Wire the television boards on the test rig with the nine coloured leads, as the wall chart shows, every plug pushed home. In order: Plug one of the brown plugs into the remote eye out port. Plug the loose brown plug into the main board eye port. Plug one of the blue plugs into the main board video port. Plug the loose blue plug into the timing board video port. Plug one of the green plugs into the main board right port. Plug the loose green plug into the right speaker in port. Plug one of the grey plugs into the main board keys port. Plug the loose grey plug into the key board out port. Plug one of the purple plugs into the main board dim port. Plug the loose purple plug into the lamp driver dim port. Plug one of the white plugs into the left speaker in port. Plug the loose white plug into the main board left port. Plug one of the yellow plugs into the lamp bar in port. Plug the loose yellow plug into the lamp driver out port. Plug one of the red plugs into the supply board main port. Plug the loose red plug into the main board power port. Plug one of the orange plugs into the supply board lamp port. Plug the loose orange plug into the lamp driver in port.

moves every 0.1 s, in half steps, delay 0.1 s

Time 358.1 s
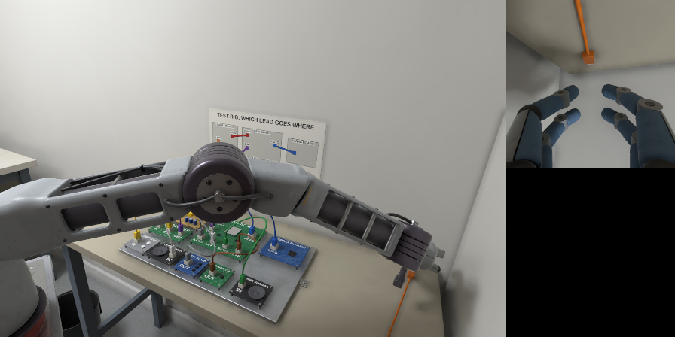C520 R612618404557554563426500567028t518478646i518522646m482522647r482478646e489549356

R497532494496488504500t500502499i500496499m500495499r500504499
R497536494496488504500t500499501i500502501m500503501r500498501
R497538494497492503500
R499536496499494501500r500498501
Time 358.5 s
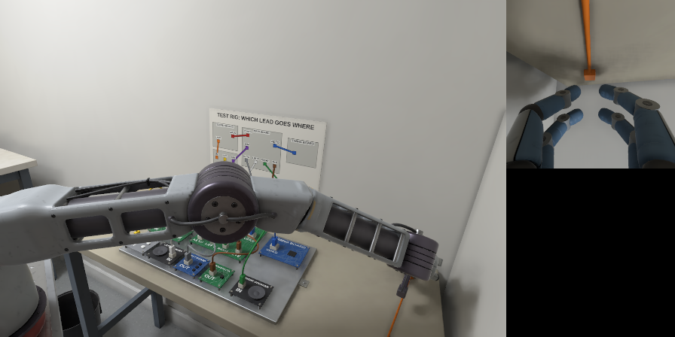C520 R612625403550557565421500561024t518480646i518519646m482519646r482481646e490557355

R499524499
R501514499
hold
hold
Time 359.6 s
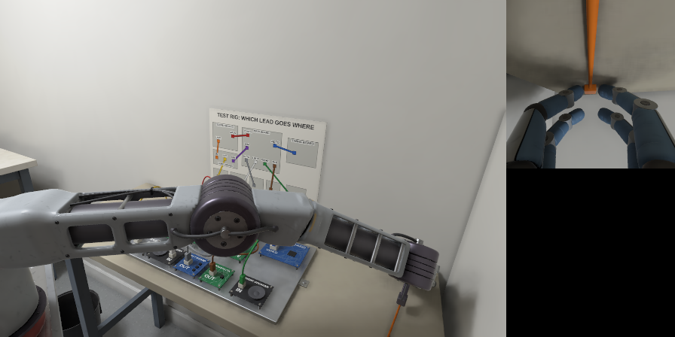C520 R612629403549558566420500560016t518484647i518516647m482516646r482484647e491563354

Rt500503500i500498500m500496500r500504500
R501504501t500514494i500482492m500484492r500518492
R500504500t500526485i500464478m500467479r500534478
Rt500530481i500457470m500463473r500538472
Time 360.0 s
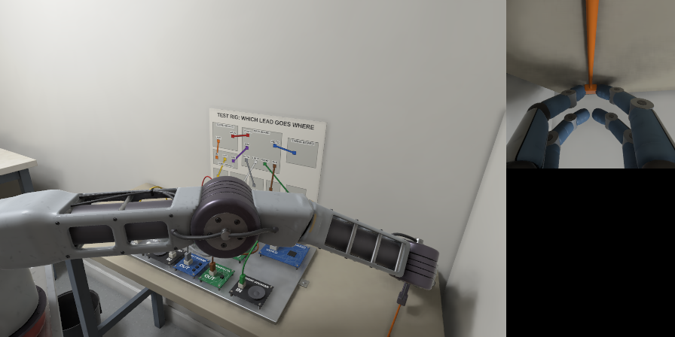C520 R612629403549558566420500560011t518487647i518514647m482506644r482494644e491564355

Rt500526484i500460474m500470479r500530479
Rt501527484i500459473m500469479r500531479
Rm500469478r500532478
Rt500528484i500458472m500468478
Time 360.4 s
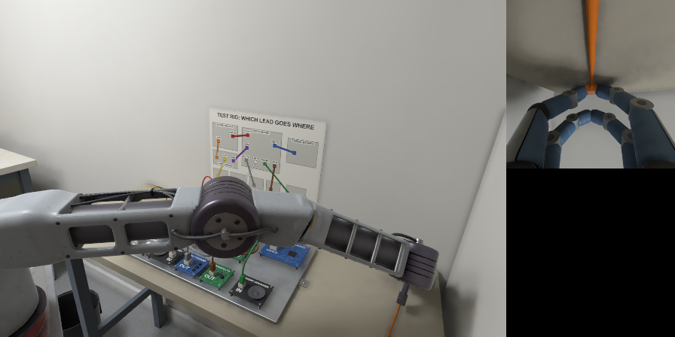C520 R612629403549557566420500560009t518489645i518514646m482505643r482495643e491564355

hold
hold
Rt500531481i500453466m500464473r500536472
R500504500t501533478i500451461m500462469r500539468
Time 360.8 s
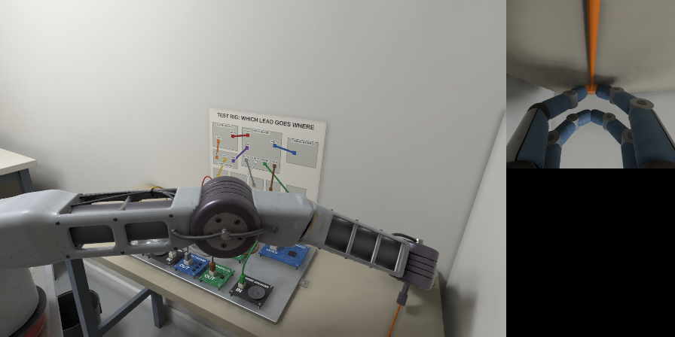C520 R612629403549557566420500560009t518489645i518514646m482505643r482495643e491564355

Rt501534477i500450460m500461468r500540467
hold
Rt500534477
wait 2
Rm500486491r500503498
Rm500482489r500485503
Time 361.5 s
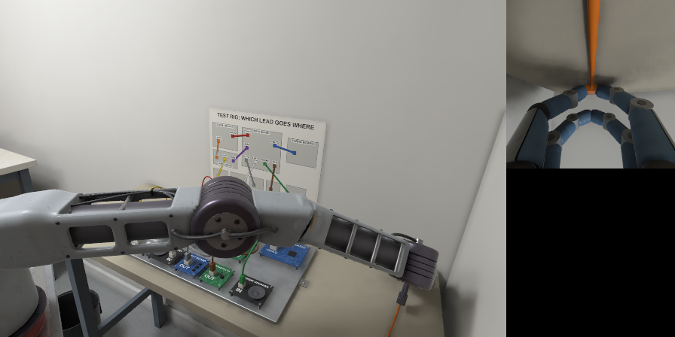C520 R612629403549557566420500560009t519489645i518514646m482504643r482496643e491564355

Rr500485503
Rm500484489r500485502
Rm500490490
Rm500494492
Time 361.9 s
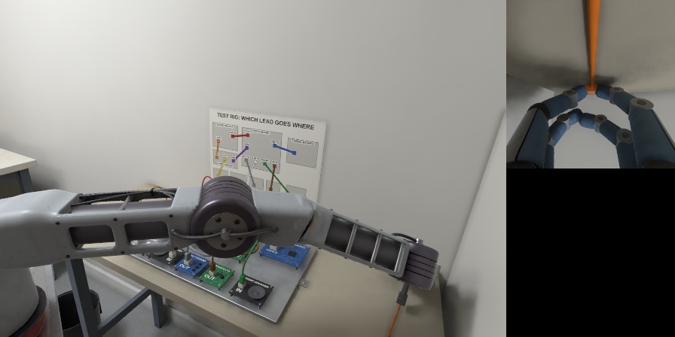C520 R612629403549557566420500560009t519489645i518514646m482489633r482479646e491564355

Rm500496493
hold
hold
Rm500498493r500512500
Rr500520493
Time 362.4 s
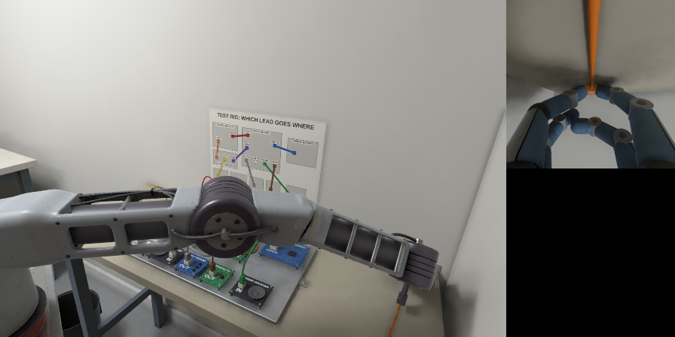C520 R612629403549557566420500560009t519489645i518514646m482483624r482475646e491564355

Rm500499493r500520492
Rm500499493r500520491
Rr500518491
Rr500517492
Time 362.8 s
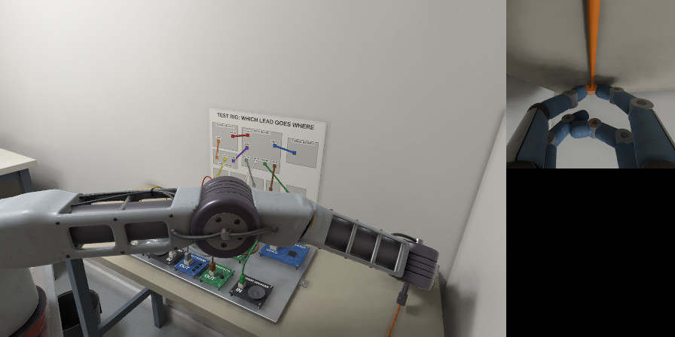C520 R612629403549557566420500560009t519489645i518514646m482483617r482491641e491564355

Rr500515492
hold
hold
hold
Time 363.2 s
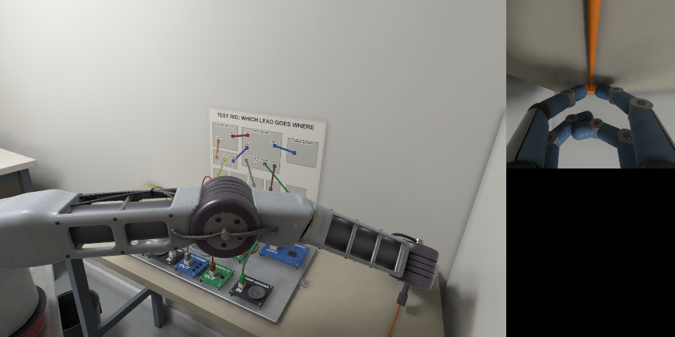C520 R612629403549558566420500560009t518488646i518513646m482485616r482496639e491564355

hold
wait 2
R499498499
R497490497
R493476493500502503500
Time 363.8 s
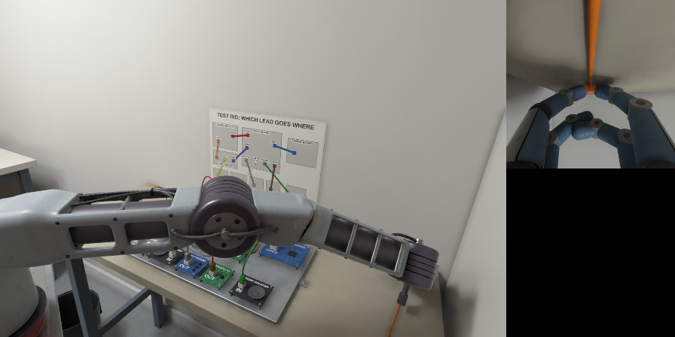C520 R612629403549558566420500560009t518488646i518512646m482485615r482496639e491564355

R491462490
R484452488504504502500
R479444486507508499500
R471426489512518489500
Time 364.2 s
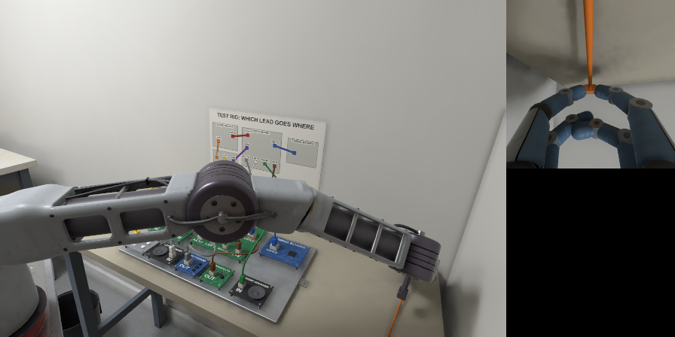C520 R610623401549558565421498561009t519488646i518512646m482485615r482496639e490554354

R464414490513526482500
R455400490508532479500
R452396487501536480500
R451392482492538483500
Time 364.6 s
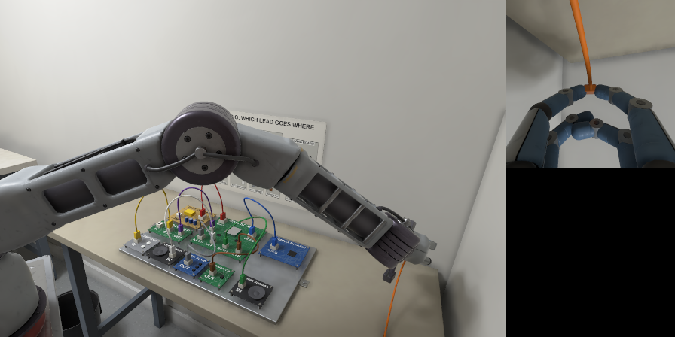C520 R604606399565547560432501573009t519488646i518512646m482485615r482496639e482528354

R453402475488540487500
R458412466485540495500
R464422457486538505500
R470426449488536516500
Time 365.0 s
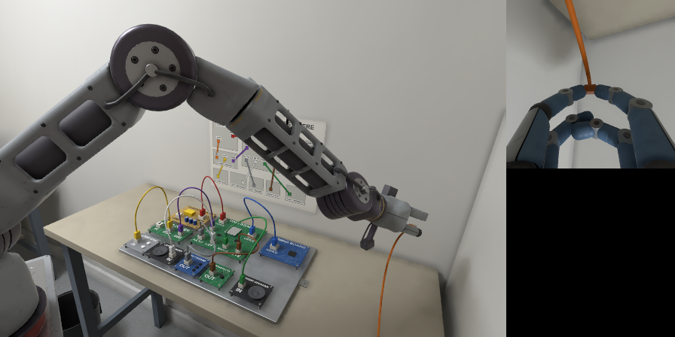C520 R595586393582543537454512588009t519488646i518512646m482485615r482496639e466505358

R470428446492536524500
R466430455496536528500
R462432464497536530500
R457428483502532531500
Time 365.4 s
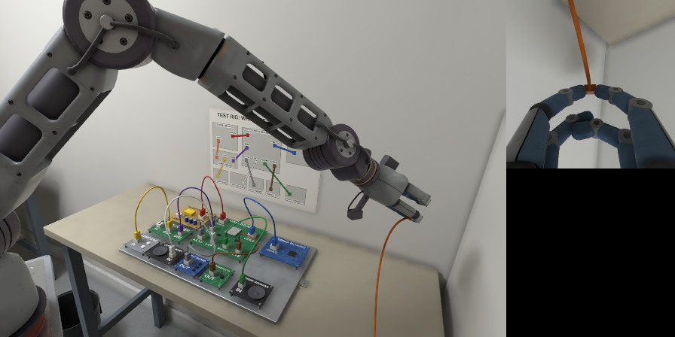C520 R588572382581556514475512596009t519488646i518512646m482485615r482496639e454493358

R450424502507524534500
R437414526514518536500
R425402542516518535500
R413386553512522527500
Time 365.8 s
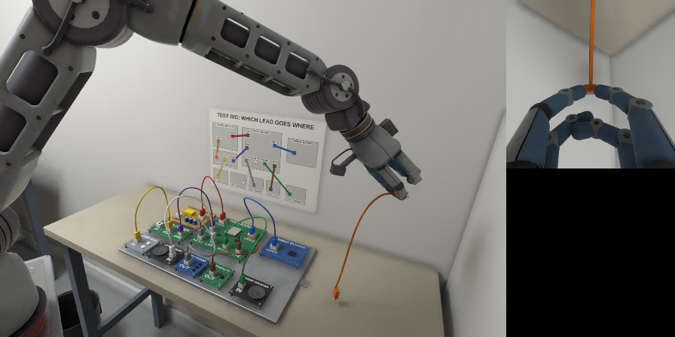C520 R577557381568573504490504599009t519488646i518512646m482485615r482496639e445486359

R407376556503528521500
R400370551498536515500
R395372545497542511500
R392380537496546504500
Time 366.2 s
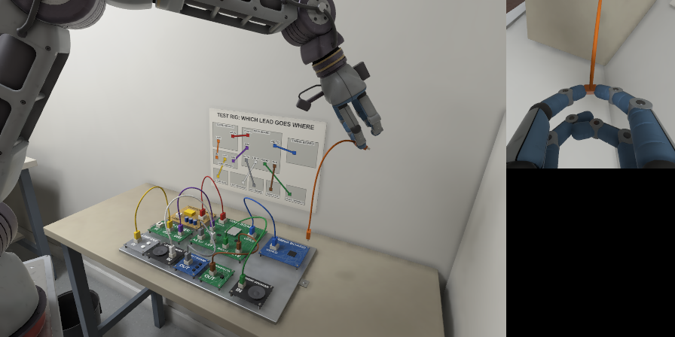C520 R558534392555583496508499600009t519488646i518512646m482485615r482496639e433480362

R392390534496548501500
R395408540496544498500
R395424551496538496500
R394442568497528494500
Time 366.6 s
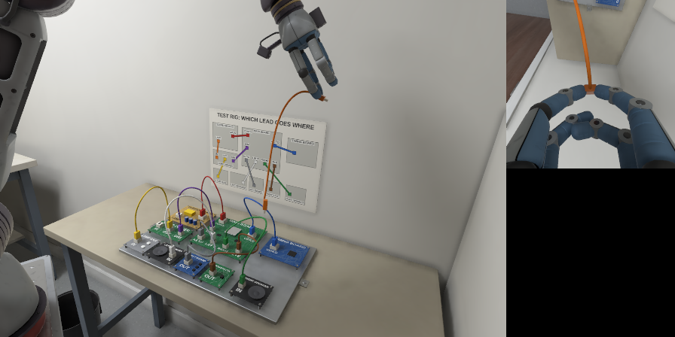C520 R535512399549584478538502593009t519488646i518512646m482485615r482496639e423476366

R390460585500516494500
R390480599502506496500
R384494607
R381506607500498500500
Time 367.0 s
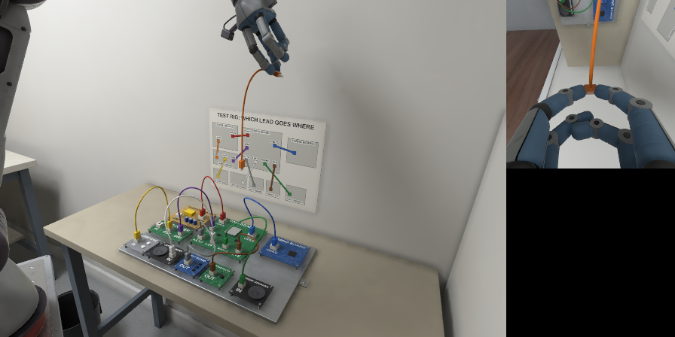C520 R513503414549582472549501587009t519488646i518512646m482485615r482496639e413474370

R374510600
R372512585
R371514575499500501500
R371518564497500503500
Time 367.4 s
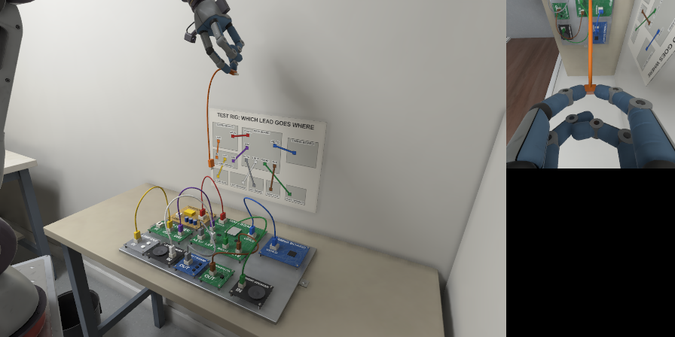C520 R487505434550582472548501588009t519488646i518512646m482485615r482496639e405473374

R373522560496498504500
R380532556497498506500
R384542558501496507500
R391556562505494509500
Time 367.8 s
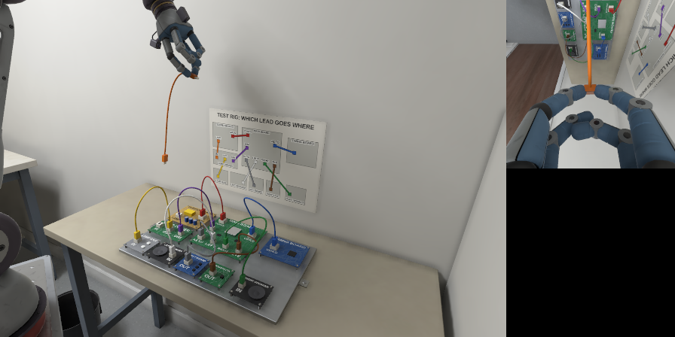C520 R462509446548582470547504588009t519488646i518512646m482485615r482496639e398473376

R395564567507492510500
R398574567507492513500
R397578565511490515500
R397580560513492518500
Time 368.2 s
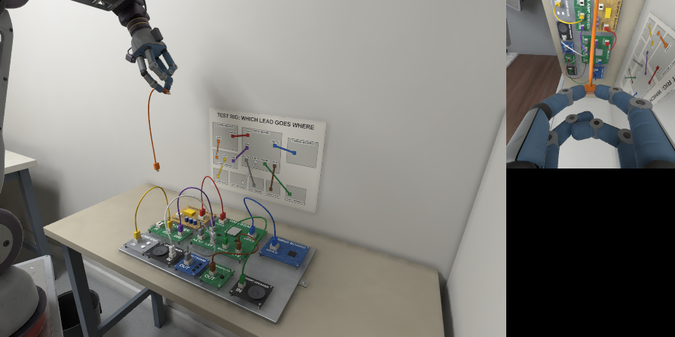C520 R440522458545586475543504590009t519488646i518512646m482485615r482496639e393474381

R397582557512492519500
R403580551513496520500
R409574543516498523500
R425566539519504529500
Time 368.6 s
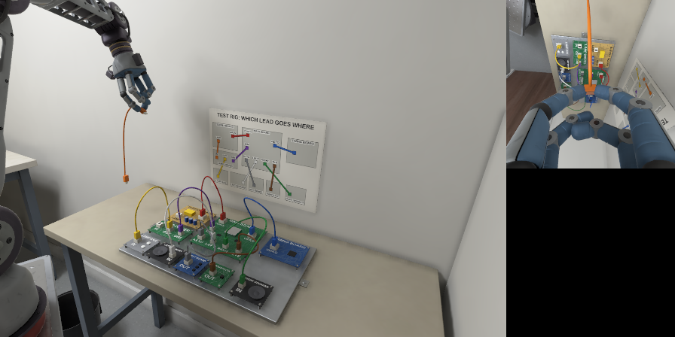C520 R418538470535592484538501593009t519488646i518512646m482485615r482496639e389475385

R440562544520506531500
R457556545515504525500
R467546544504498513500
R476534533
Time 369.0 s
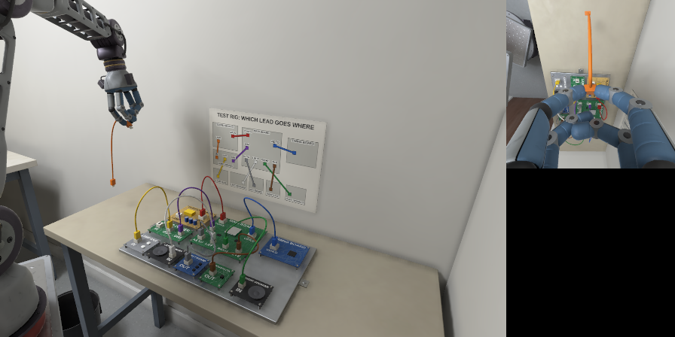C520 R405551478518598494540498591009t519488646i518512646m482485615r482496639e388476388

R481522520499496501500
R487510507499496501500
hold
R500500500500500500500
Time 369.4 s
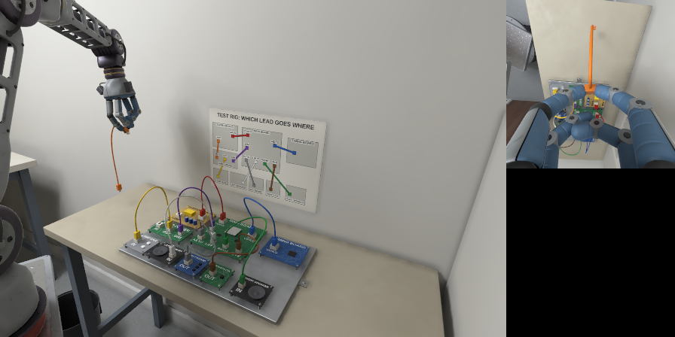C520 R400556483516598493538500593009t519488646i518512646m482485615r482496639e387479394

hold
hold
R500500500
hold
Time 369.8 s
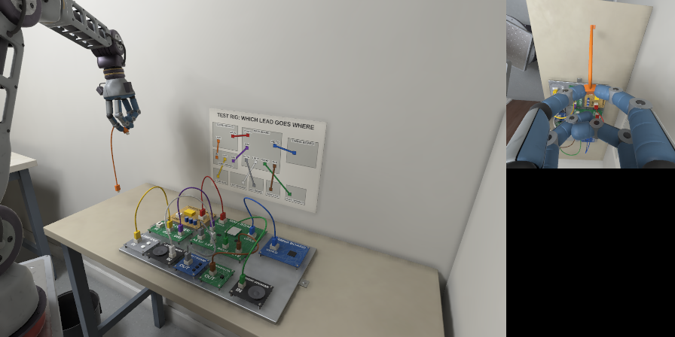C520 R400556483516598493538500593009t519488646i518512646m482485615r482496639e387479394

hold
hold
hold
hold
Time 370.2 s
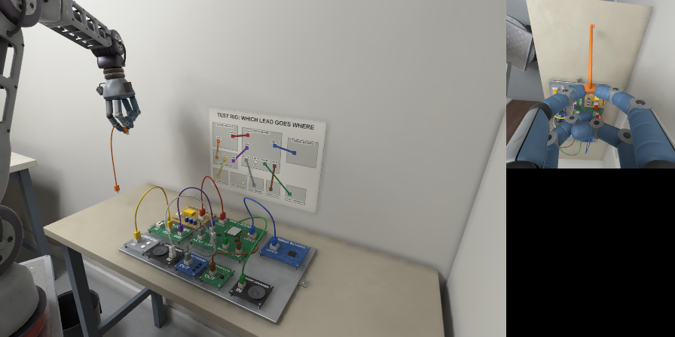C520 R400556483516598493538500593009t519488646i518512646m482485615r482496639e387479394

R503506500
R509514498497502500500
R516522494494504500500
R522530491492504500500
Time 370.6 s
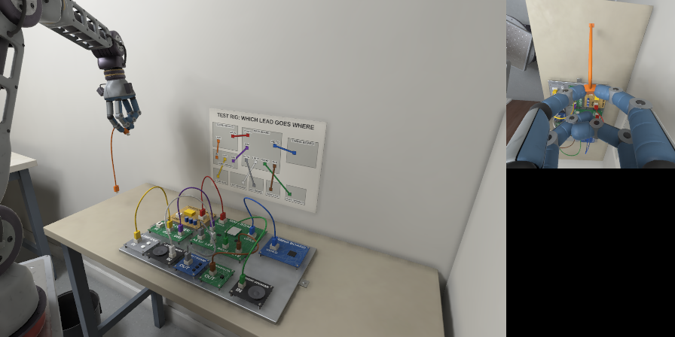C520 R401558483516598493538501592009t519488646i518512646m482485615r482496639e387479394

R529536487492502491500
R537544485492502480500
R542548480494498470500
R550556478494496467500
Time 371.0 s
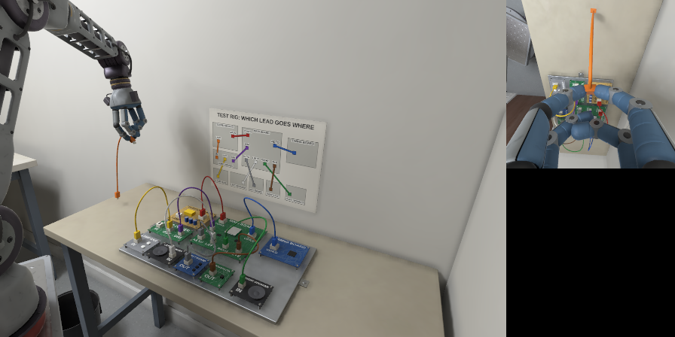C520 R407564481522597487540503591009t519488646i518512646m482485615r482496639e388480396

R556564475494494479500
R565572473496496496500
R573576470502500520500
R574578468510506537500
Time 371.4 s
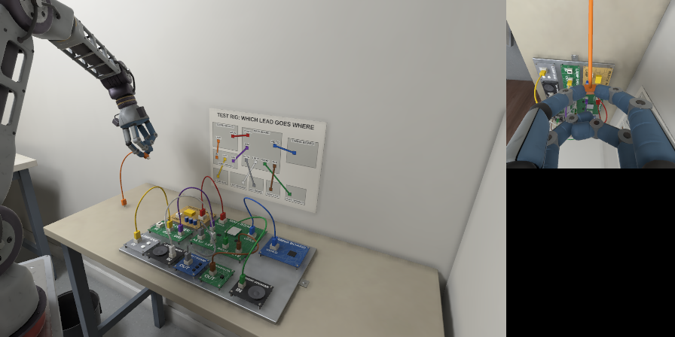C520 R418577476536592484538501593009t519488646i518512646m482485615r482496639e389482398

R572578469518512549500
R564578469522514550500
R556576473525514551500
R548574475526512549500
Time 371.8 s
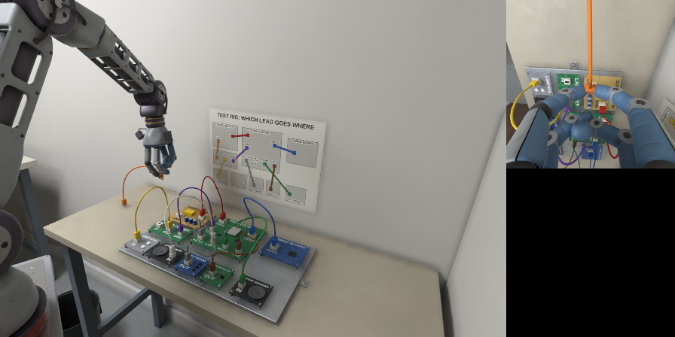C520 R432593470506600492543504590009t519488646i518512646m482485615r482496639e402482397

R542570480526508549500
R536568483528504548500
R527562488529502544500
R522554491528504537500
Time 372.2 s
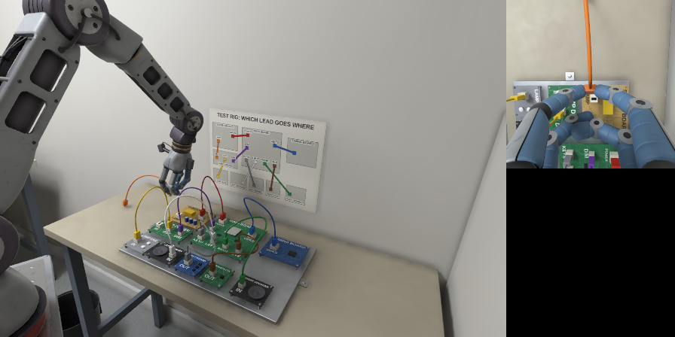C520 R440608466473596510547504588009t519488646i518512646m482485615r482496639e418487398

R516544494524504529500
R513536493519504521500
R509526495511504512500
R504520496
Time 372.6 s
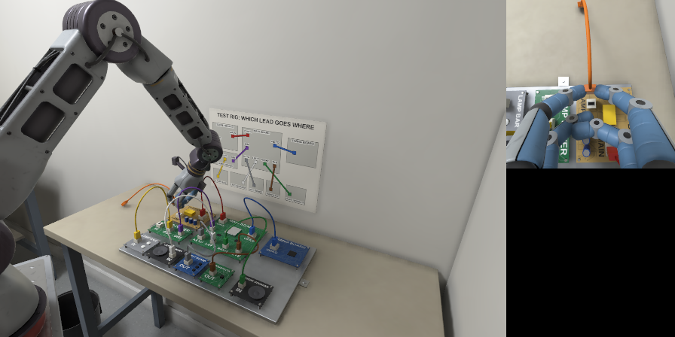C520 R443617465454585526549500587009t519488646i518512646m482485615r482496639e431494399

R501512499
R501508499499500501500
hold
hold
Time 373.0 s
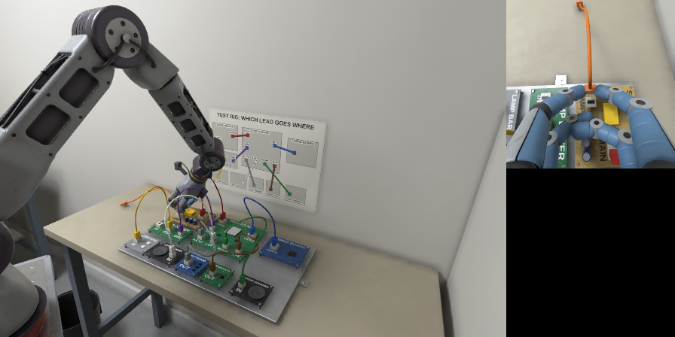C520 R444620465452583528550499587009t519488646i518512646m482485615r482496639e433496400

hold
hold
R503500500497498497500
R507502499496498493500
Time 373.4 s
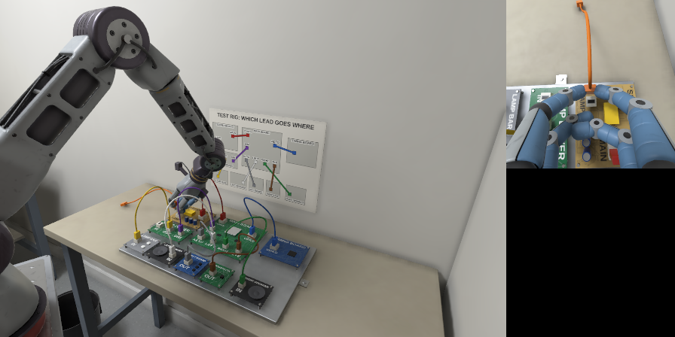C520 R444620464452583528550500587009t519488646i518512646m482485615r482496639e433496400

R510502496495498491500
R510502496495496491500
R509502498496496493500
R507502499497498494500
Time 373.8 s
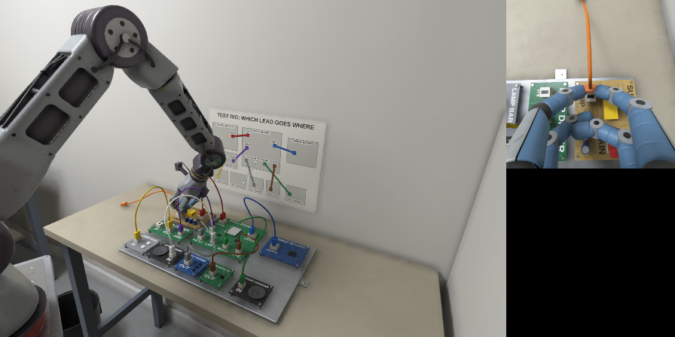C520 R446620464456586524549500587009t519488646i518512646m482485615r482496639e432495400

R506504497
R501508499499500499500
R500510500
R500510500
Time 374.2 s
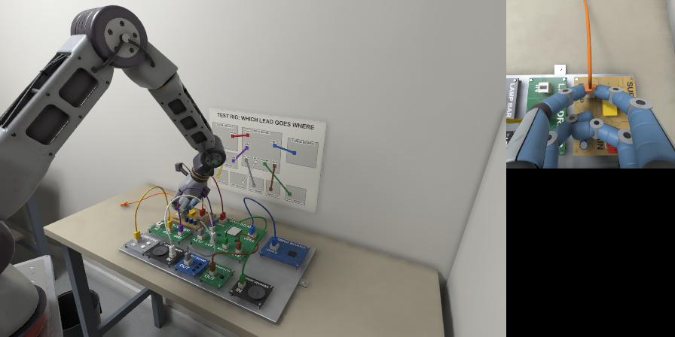C520 R447621463458588523548500588009t519488646i518512646m482485615r482496639e432496401

R500508500497500497500
R500506500496500493500
R500506500495500491500
R501508499495500491500
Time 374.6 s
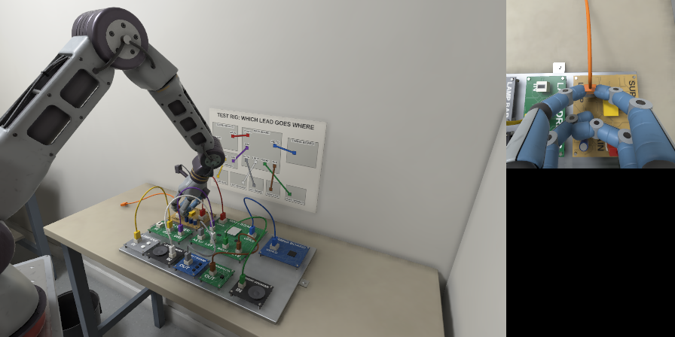C520 R447623464460589522548500588009t519488646i518512645m482485615r482496639e432496401

R501510499495500491500
R501512499496500490500
R501514499495500488500
R500516500493500490500
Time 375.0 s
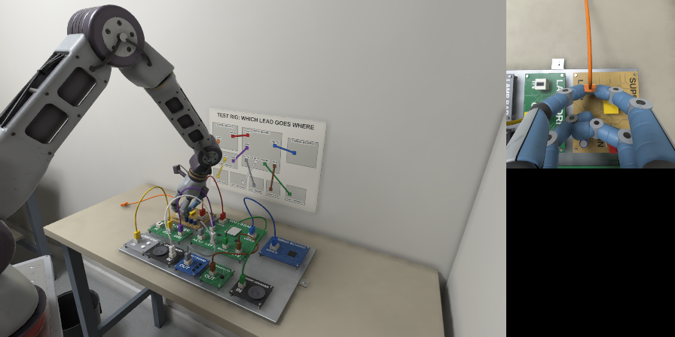C520 R448623463465592519548500588009t519488646i518512645m482485615r482496639e430495402

R500518500
R500520500496500496500
R500520500r500515493
R500522500r500515493
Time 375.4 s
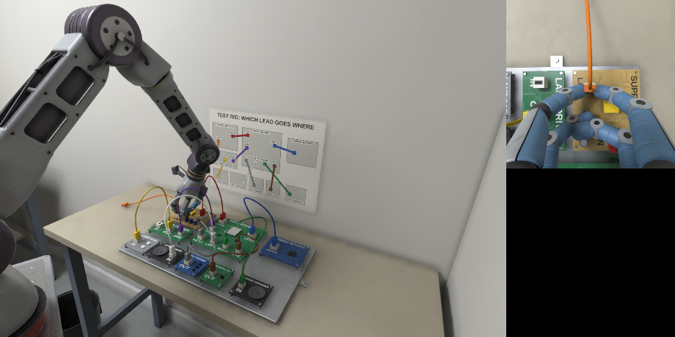C520 R448624463468593517548500588009t519488646i518512645m482486615r482497637e429495402

R500524500
R500524500
R500524500
R500522500
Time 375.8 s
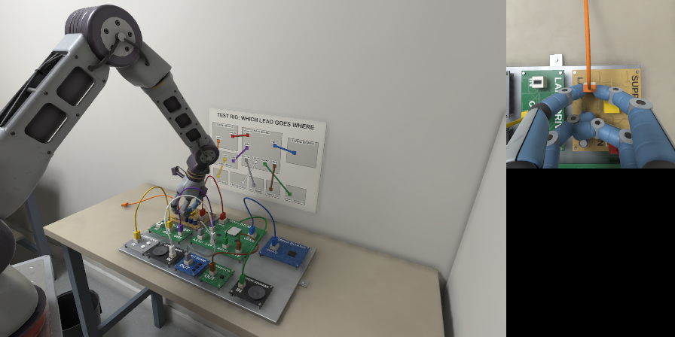C520 R448625463468593517547500588008t520487646i518512645m482487615r482499636e429495402

R500512500
R500502500
R500500500
Rr500514493
R500502500500500497500
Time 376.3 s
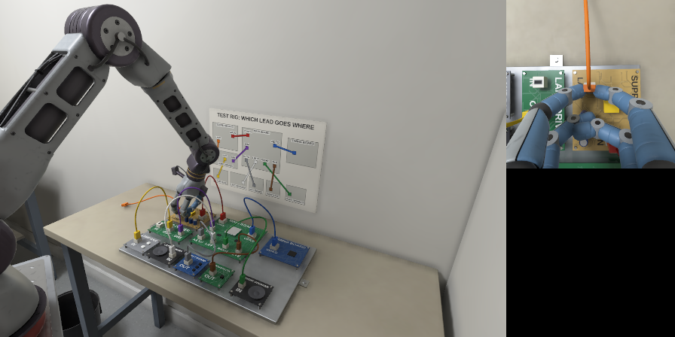C520 R448624463469594516547501588008t519487646i518511645m482487615r482499637e429495402

hold
hold
hold
Rt500503496i500486492r500501500
Rt499483498i500513501
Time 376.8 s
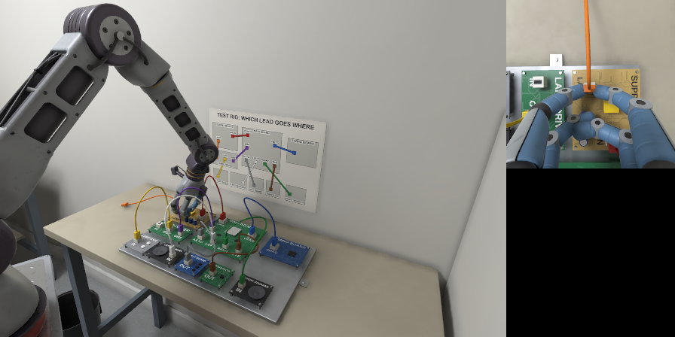C520 R448624463469594516547500588009t519487646i518511645m482487615r482499637e428494402

Rr500501500
Rt498484497i500515501
Rt500502498i500506501
Rt500510500i500497501
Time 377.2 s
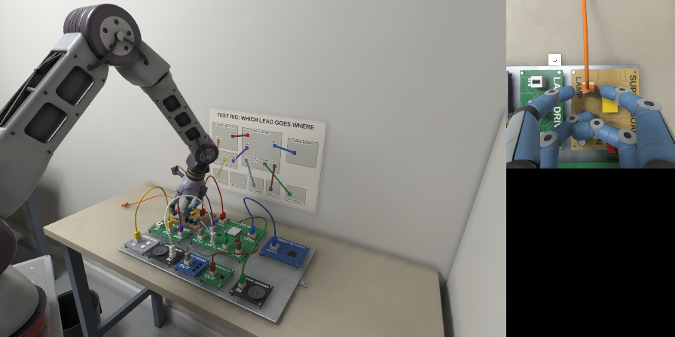C520 R448624463470594517547500588035t518471644i518522645m482486615r482497638e428495402

Rt501513501i500494501
Ri500494500
hold
hold
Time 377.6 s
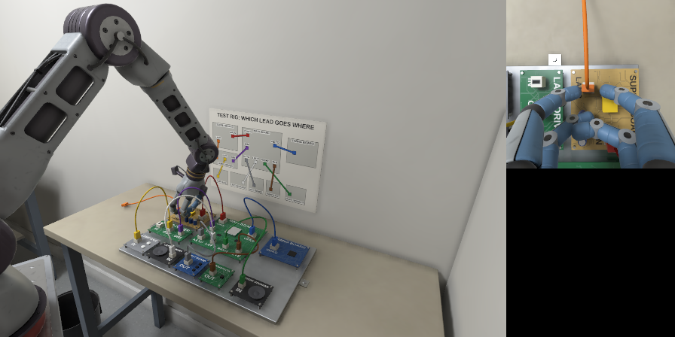C520 R448624463470594517547500588022t519482644i518519646m482486615r482497638e428495402

R503484494t500457503i500494498m500530531r500491507
R507464490t500470505i500478491m500520529r500506501
R513434488500504500500t500494502i500462478m500505519r500525487
R513414491501510501500t500530495i500458468m500478487r500544465
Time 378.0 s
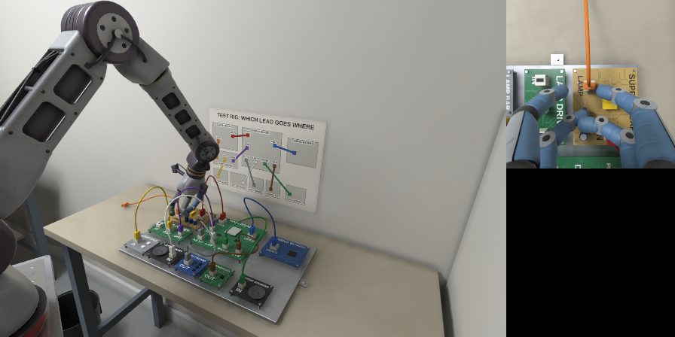C520 R449621462470594516547500588042t519454649i518512644m482497634r482488645e428493400

R505384493503524500500t500478497i500521508m500516504r500485503
R490370495504538502500t500469497m500513502r500480506
R467370503504556507500t500469498r500480507
R449392512501572518500t500497498
